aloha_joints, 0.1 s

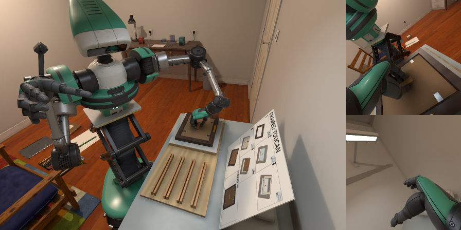R joints 46 17 9 139 15 -81 76, 508 -250 1288, 83 54 -12, 55 -76 35, 96, tips 15 -12 123, 21 106 124, 4 106 125, -13 107 122, -28 104 102. L joints 111 62 -124 94 -56 95 53, 373 325 848, -9 7 -99, 89 44 -5, 11, tips 17 -34 124, 22 -61 126, 4 -60 125, -12 -59 122, -27 -55 109. Torso joints 225. Base. Camera 922 -287 1463, -65 51 -56, 64 77 -4
[1.944, 1.081, -2.168, 1.640, -0.976, 1.666, 0.920, 0.12, 0.017, -0.034, 0.124, 0.022, -0.061, 0.126, 0.004, -0.060, 0.125, -0.012, -0.059, 0.122, -0.027, -0.055, 0.109, 0.795, 0.294, 0.166, 2.432, 0.270, -1.406, 1.330, 1.00, 0.015, -0.012, 0.123, 0.021, 0.106, 0.124, 0.004, 0.106, 0.125, -0.013, 0.107, 0.122, -0.028, 0.104, 0.102, 0.225, 0.000, 0.000, 0.000]

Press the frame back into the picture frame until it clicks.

[1.945, 1.084, -2.167, 1.643, -0.978, 1.668, 0.919, 0.12, 0.016, -0.033, 0.124, 0.022, -0.061, 0.126, 0.004, -0.061, 0.125, -0.012, -0.060, 0.122, -0.027, -0.057, 0.109, 0.794, 0.293, 0.167, 2.433, 0.270, -1.406, 1.329, 1.00, 0.015, -0.012, 0.123, 0.021, 0.106, 0.124, 0.004, 0.106, 0.125, -0.013, 0.107, 0.122, -0.028, 0.104, 0.102, 0.225, 0.000, 0.000, 0.000]
